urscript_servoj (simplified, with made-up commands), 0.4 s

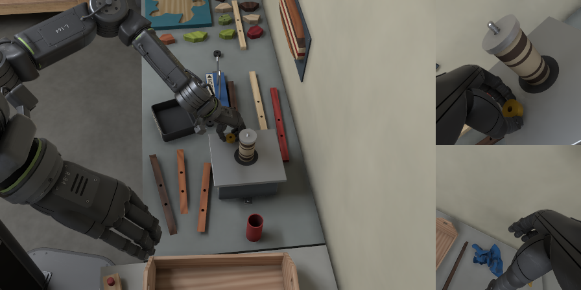R joints 163 19 -147 57 -38 80 -165, 522 -224 669, 0 0 -100, 100 0 0, 81, tips 13 -10 103, 18 89 104, 3 90 105, -11 90 102, -24 88 86. L joints 98 56 -122 93 54 -48 76, 597 340 131, 0 0 -100, -95 -30 0, 20, tips 13 -24 104, 18 -57 105, 4 -57 105, -11 -52 103, -23 -54 91. Torso joints 779. Base. Camera 678 -447 1147, -9 60 -80, 99 15 0
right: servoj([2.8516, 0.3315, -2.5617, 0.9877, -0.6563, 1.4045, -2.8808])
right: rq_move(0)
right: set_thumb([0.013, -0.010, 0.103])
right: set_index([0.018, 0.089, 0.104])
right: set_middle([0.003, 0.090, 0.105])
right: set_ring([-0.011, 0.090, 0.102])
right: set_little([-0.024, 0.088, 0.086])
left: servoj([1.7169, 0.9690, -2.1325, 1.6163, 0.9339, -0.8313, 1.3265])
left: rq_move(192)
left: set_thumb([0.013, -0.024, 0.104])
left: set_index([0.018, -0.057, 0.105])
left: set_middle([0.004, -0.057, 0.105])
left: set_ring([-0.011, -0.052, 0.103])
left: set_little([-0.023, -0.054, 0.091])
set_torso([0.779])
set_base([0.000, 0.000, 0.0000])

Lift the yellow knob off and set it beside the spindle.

right: servoj([2.8532, 0.3336, -2.5625, 0.9938, -0.6571, 1.4009, -2.8788])
left: servoj([1.6794, 0.9767, -2.0926, 1.6159, 0.9139, -0.8417, 1.3234])
left: rq_move(239)
left: set_thumb([0.014, -0.042, 0.099])
left: set_index([0.017, -0.046, 0.102])
left: set_middle([0.004, -0.050, 0.103])
